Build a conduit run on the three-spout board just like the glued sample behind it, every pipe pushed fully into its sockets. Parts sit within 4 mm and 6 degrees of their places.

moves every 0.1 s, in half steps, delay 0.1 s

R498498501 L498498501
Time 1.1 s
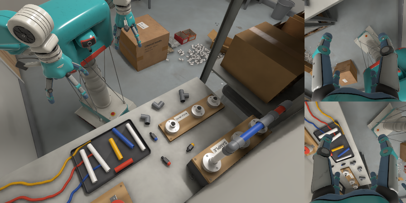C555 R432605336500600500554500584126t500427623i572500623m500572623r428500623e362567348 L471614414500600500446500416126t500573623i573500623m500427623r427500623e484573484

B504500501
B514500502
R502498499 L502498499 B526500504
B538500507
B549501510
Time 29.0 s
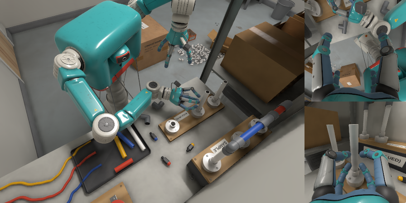C555 R553650356596500474481572433032t500477621i523500621m500523621r478500621e458640313 L525614388500600500451500413126t500573623i573500623m500427623r427500623e534573459

R427492488529514539500r497500501
R419496475537520551500t500498501
R411504463540520561500i502500500m500502500r498500500
R405512450541520565500t500499500
R399520440542520566500m500501500
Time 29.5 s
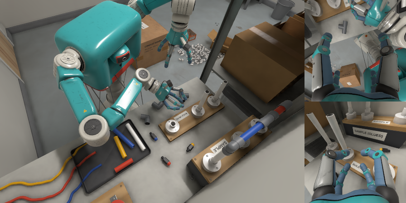C555 R533651350583544467445573459040t500473623i527500623m500527623r473500623e451631306 L525614388500600500451500413126t500573623i573500623m500427623r427500623e534573459

R393524435540520567500
R390526432540520565500
R390526432538522561500
R392522436537524557500
R397520440534526554500
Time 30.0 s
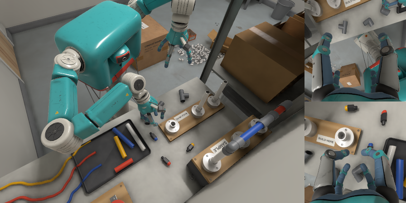C555 R507658335543588479410542491042t500473623i528500623m500528623r472500623e429621297 L525614388500600500451500413126t500573623i573500623m500427623r427500623e534573459

R416516453527524544500
R437516466518518532500
R463514482510510520500
R481514493503506510500
R491510499501502504500
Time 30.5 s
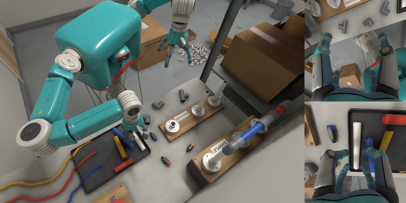C555 R485664322503600499401503516042t500473623i528500623m500528623r472500623e416619295 L525614388500600500451500413126t500573623i573500623m500427623r427500623e534573459

R498506501
R500502500
hold
hold
hold
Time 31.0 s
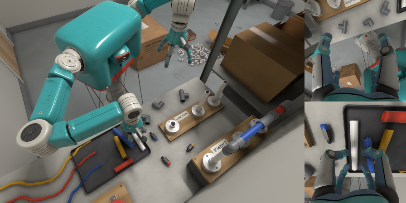C555 R483666322500600500401500517042t500473623i528500623m500528623r472500623e416620295 L525614388500600500451500413126t500573623i573500623m500427623r427500623e534573459

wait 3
R499504503i499500500m500499500r501500500
R499514503t500508498i488500496m500488496r511500496
R499522503t500502500i498500500m500498500r502500500
R499524503t500509497i486500495m500486495r514500495
R499518503t500497501i504500502m500504502r496500502
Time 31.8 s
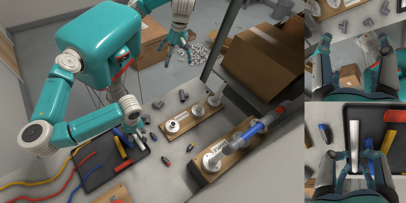C555 R483669322500600500401500517031t500477622i522500621m500522621r478500621e416622295 L525614388500600500451500413126t500573623i573500623m500427623r427500623e534573459

R499512503
R499508503t500495502
R498504501
R498504501
R498504501
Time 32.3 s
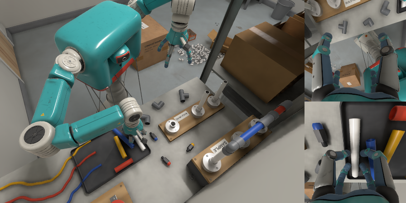C555 R483673322500600500401500517037t500474623i525500623m500525623r475500623e416623295 L525614388500600500451500413126t500573623i573500623m500427623r427500623e534573459

hold
R501502502
hold
hold
R498498501
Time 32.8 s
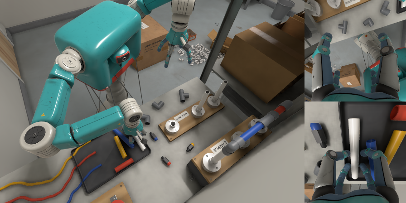C555 R483674322500600500401500517036t500475623i525500623m500525623r474500623e416624295 L525614388500600500451500413126t500573623i573500623m500427623r427500623e534573459

hold
hold
hold
Rt500505500i495500500m500495500r505500500
R498498501
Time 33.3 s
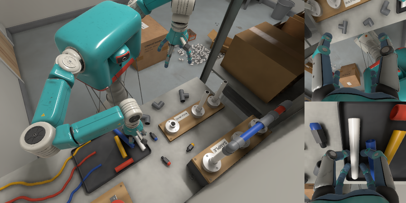C555 R483675322500600500401500517037t500474623i525500623m500525623r474500623e416624295 L525614388500600500451500413126t500573623i573500623m500427623r427500623e534573459

Rt500505500r505500500
Rt500509496i487500494m500486494r513500494
Rt500519489i472500483m500472483r527500484
Rt500523486i467500478m500467478r532500479
R500492500t500519489i472500483m500472482r527500483
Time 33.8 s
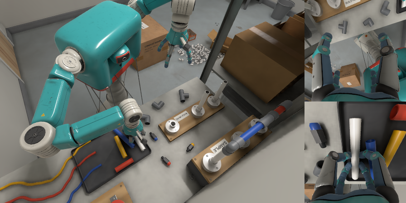C555 R483675322500600500401500517024t500481622i519500622m500519622r481500622e416624295 L525614388500600500451500413126t500573623i573500623m500427623r427500623e534573459

R500484500t500519489i472500482m500472482r528500482
R503470501497498499500i471500481m500471481r529500482
R504456501494498495500m500470480r529500481
R518444498484496490500
R535436497472494484500
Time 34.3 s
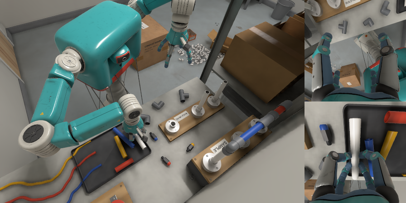C555 R484668322502600497401503516023t500482621i519500622m500519622r481500622e416622295 L525614388500600500451500413126t500573623i573500623m500427623r427500623e534573459

R558434498457492472500
R576434501447490460500
R588436508442490449500
R593440515441488441500
R593444523444484436500
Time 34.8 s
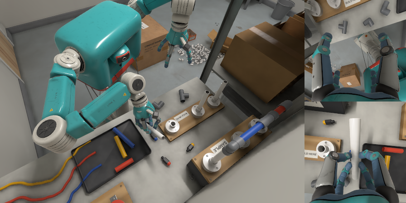C555 R501652321531587461406534502023t500482621i519500622m500519622r481500622e429617297 L525614388500600500451500413126t500573623i573500623m500427623r427500623e534573459

R587448531448480435500
R570460535452474435500
R555472533455470439500
R532488530459470450500
R516498524465472461500
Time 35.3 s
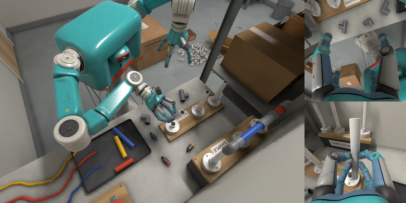C555 R523640328577531443442572461023t500482621i519500622m500519622r481500622e439622300 L525614388500600500451500413126t500573623i573500623m500427623r427500623e534573459

R503508516474478472500
R495514510482486483500
R495514506489492491500
R498510501
R498506501
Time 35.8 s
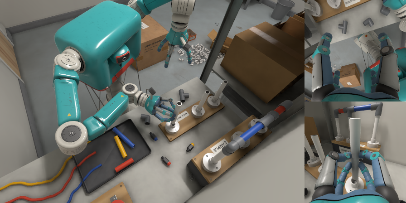C555 R526643332589500455468570437023t500482621i519500622m500519622r481500622e435630299 L525614388500600500451500413126t500573623i573500623m500427623r427500623e534573459

R498504501
hold
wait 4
R498498501
R498502501
R501504502
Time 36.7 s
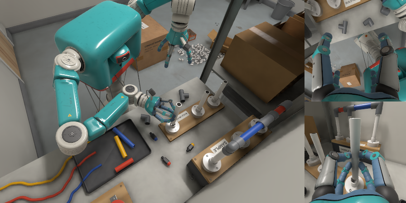C555 R526644332589500455468570437023t500482621i519500622m500519622r481500622e435631299 L525614388500600500451500413126t500573623i573500623m500427623r427500623e534573459

R501506504
R501508502
R501508502
R501506502
R499508503
